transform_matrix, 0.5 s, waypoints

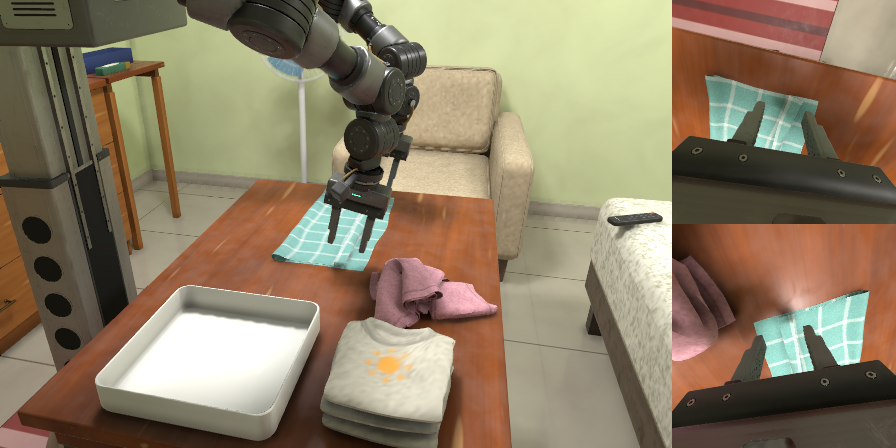R 508 -82 53, -19 2 -98, -97 11 19, 50. L 541 249 51, -19 2 -98, 97 -12 -19, 50. Camera 615 -944 510, -13 89 -44, 99 15 0
right matrix: -0.112 -0.975 -0.194 0.508 -0.994 0.111 0.015 -0.082 0.007 0.194 -0.981 0.053; gripper: 0.050
left matrix: 0.119 0.974 -0.192 0.541 0.993 -0.117 0.020 0.249 -0.003 -0.193 -0.981 0.051; gripper: 0.050

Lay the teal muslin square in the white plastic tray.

right matrix: -0.112 -0.992 -0.055 0.508 -0.994 0.112 0.002 -0.080 0.004 0.055 -0.998 0.081
left matrix: 0.120 0.991 -0.058 0.539 0.993 -0.120 0.003 0.248 -0.004 -0.058 -0.998 0.080
